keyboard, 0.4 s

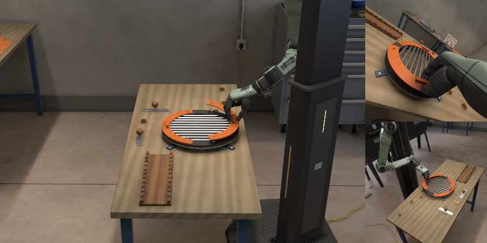R 231 1049 2113, -19 98 1, -97 -19 16, 16, tips 15 36 149, 30 69 149, 8 72 151, -13 52 67. Base. Camera 1140, 0 45 89, 100 0 0

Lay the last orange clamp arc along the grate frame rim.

> a1 f8 x15
